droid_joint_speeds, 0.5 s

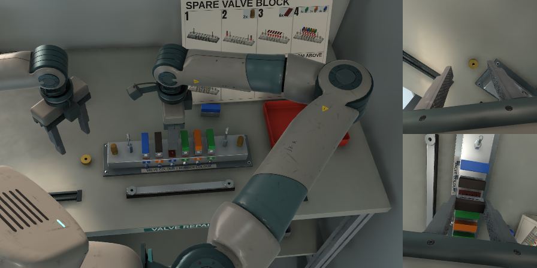R joints 102 47 -104 121 -86 81 -18, 517 -227 905, 0 0 -100, 100 -1 0, 53. L joints 88 20 -86 108 90 -94 -47, 528 20 902, -1 0 -100, 71 -71 -1, 70. Torso joints 639. Base. Camera -112 -177 1854, 55 -11 -83, -11 -99 5

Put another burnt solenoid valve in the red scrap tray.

[0.20, 0.29, 0.07, -0.19, 0.19, 0.25, -0.46, 0.65, -0.01, -0.18, -0.05, -0.94, -0.06, 0.09, -2.07, 0.46, 0.000, 0.000, 0.000, 0.000]
